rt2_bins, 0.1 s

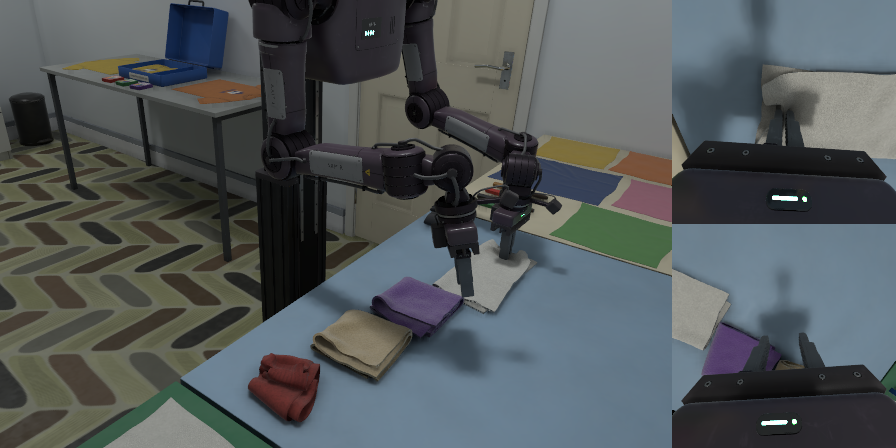R 481 -220 912, 25 0 -97, 54 -83 14, 42. L 430 138 798, 1 1 -100, -5 -100 -1, 4. Base. Camera 785 -1006 1425, -54 72 -45, 80 61 2

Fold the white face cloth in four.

0 128 128 128 128 128 128 158 128 128 131 127 129 128 222 128 128 128
